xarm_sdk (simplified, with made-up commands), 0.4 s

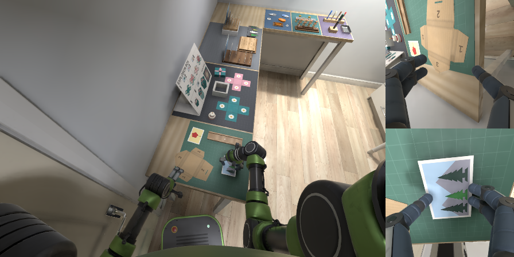R 419 -246 29, 0 0 -100, -32 -95 0, 57, tips 0 -37 146, 12 38 147, -12 38 146. L 356 54 81, 56 -39 -73, -60 42 -68, 72, tips 0 45 145, 12 -44 147, -12 -44 147. Base. Camera 101 -7 955, 53 -4 -85, -8 -100 0
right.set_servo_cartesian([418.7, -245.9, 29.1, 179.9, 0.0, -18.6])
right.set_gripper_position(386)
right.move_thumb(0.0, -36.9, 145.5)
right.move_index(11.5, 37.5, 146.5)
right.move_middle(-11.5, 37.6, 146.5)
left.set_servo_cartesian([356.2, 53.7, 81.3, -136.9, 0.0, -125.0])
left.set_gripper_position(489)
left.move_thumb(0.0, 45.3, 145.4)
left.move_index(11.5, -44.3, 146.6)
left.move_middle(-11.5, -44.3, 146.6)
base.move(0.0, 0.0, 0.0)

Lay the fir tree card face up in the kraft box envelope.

right.set_servo_cartesian([430.3, -165.1, 56.5, 180.1, 0.2, -24.4])
right.set_gripper_position(284)
right.move_thumb(0.0, -27.2, 144.3)
right.move_index(11.5, 30.0, 145.8)
right.move_middle(-11.5, 30.0, 145.7)
left.set_servo_cartesian([355.7, 54.1, 81.4, -136.8, 0.0, -125.0])
left.set_gripper_position(490)
left.move_thumb(0.0, 46.2, 145.4)
left.move_index(11.5, -43.9, 146.8)
left.move_middle(-11.5, -43.9, 146.8)
base.move(0.1, 0.0, 0.0)
